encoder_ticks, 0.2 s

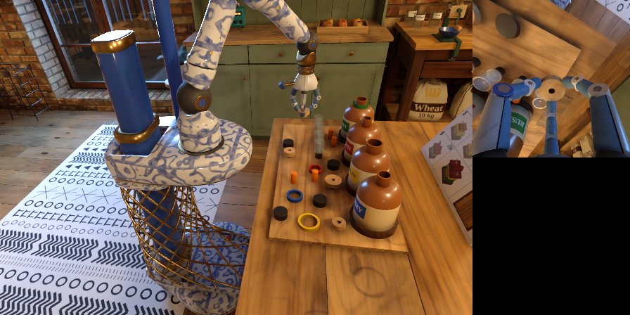R joints -44 22 -10 113 5 44 -54, 416 242 105, 1 1 -100, 9 100 1, 38, tips 0 -26 146, 24 14 146, -24 14 146. Torso joints 523. Base. Camera 399 -843 657, -19 79 -58, 98 19 -8
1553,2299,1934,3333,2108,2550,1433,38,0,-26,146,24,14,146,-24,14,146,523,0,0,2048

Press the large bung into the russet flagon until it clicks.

1590,2309,1921,3231,2109,2651,1430,24,0,-16,143,11,6,141,-11,7,141,523,0,0,2048
